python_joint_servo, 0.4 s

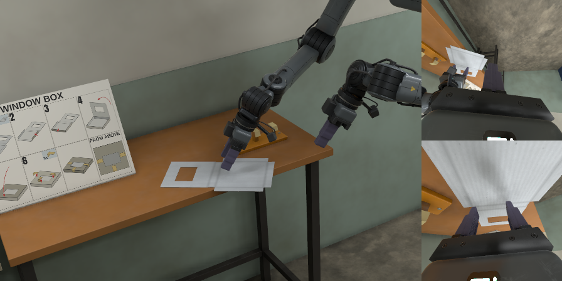R joints 23 15 -33 73 3 -71 59, 610 -234 835, 42 -25 -87, 52 85 0, 61. L joints 13 15 -33 110 -58 -72 69, 457 22 946, 47 -25 -85, 47 88 0, 0. Torso joints 523. Base. Camera 1377 1165 1709, -41 -79 -45, -86 50 -9
right.servo_j([0.396, 0.268, -0.574, 1.279, 0.044, -1.232, 1.033])
right.gripper.move(0.061)
left.servo_j([0.230, 0.253, -0.575, 1.922, -1.008, -1.262, 1.201])
left.gripper.move(0.000)
torso.move(0.523)
base.move(0.000, 0.000, 0.000)

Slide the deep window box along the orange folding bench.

right.servo_j([0.447, 0.239, -0.564, 1.194, 0.032, -1.204, 1.021])
left.gripper.move(0.001)
base.move(-0.017, 0.001, 0.000)
